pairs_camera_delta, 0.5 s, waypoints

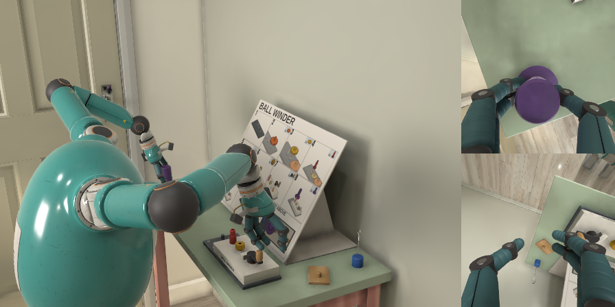R 101 219 1335, 34 88 33, -67 -2 74, 44, tips 0 -31 146, 12 30 147, -12 30 147. L -242 101 2077, 38 87 32, 3 34 -94, 42, tips 0 30 145, 12 -29 147, -12 -29 147. Base. Camera 1722, -3 -94 -33

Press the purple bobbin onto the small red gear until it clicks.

R: grip=+1 thumb thumb_x=+0 thumb_y=+0 thumb_z=+0 index index_x=+0 index_y=+0 index_z=+0 middle middle_x=+0 middle_y=+0 middle_z=+0 | L: position x=+0 y=+1 z=+0 grip=-22 thumb thumb_x=+0 thumb_y=-19 thumb_z=-5 index index_x=+0 index_y=+16 index_z=-4 middle middle_x=+0 middle_y=+18 middle_z=-4 | base forward=+0 left=+0 turn_left=+0.0
